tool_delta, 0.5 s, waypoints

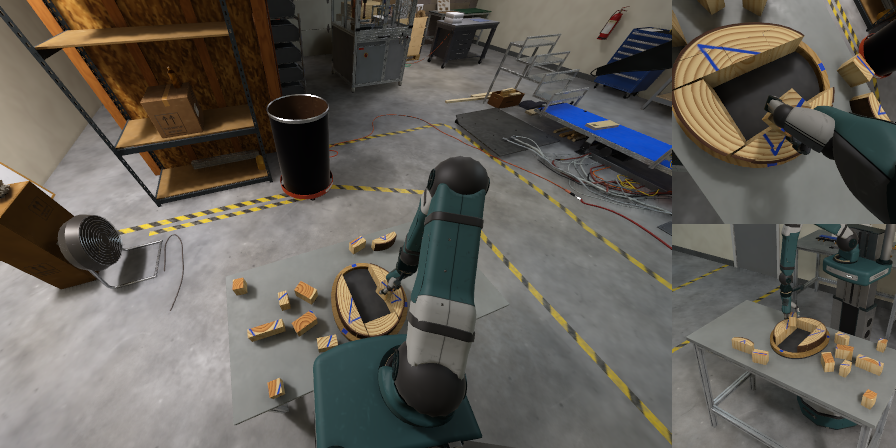R 252 857 374, 36 80 -48, -47 60 64, 0, tips 75 77 78, 23 53 77, 5 52 79. Base. Camera 976, 0 76 65, 100 0 0

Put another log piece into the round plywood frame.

R546548463500434412500t490505499i500500500m500501500
